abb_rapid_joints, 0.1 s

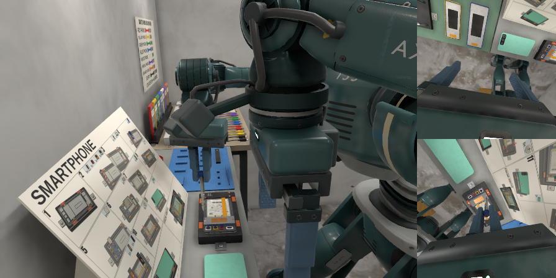R joints 90 12 -80 99 -88 99 -166, 391 21 966, 0 0 -100, 96 -28 0, 13. L joints 141 78 -113 129 114 -105 51, 301 315 1051, 0 0 -100, 0 -100 0, 110. Torso joints 343. Base. Camera 368 562 1248, 1 -94 -35, -100 1 -5
T_ROB_R: MoveAbsJ [90.4,12.1,-80.5,99.4,-88.1,99.2,-166.5], vmax, fine, tool0;
T_ROB_R: g_MoveTo 12.7;
T_ROB_L: MoveAbsJ [140.9,78.5,-113.4,128.7,114.5,-104.6,51.4], vmax, fine, tool0;
T_ROB_L: g_MoveTo 110.0;
Set_torso [343.5];
Set_base [0.0,0.0,0.0];

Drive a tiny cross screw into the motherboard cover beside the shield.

T_ROB_R: MoveAbsJ [90.3,12.3,-80.5,99.6,-88.1,99.1,-166.3], vmax, fine, tool0;
T_ROB_R: g_MoveTo 0.2;
Set_base [-0.1,0.0,0.0];
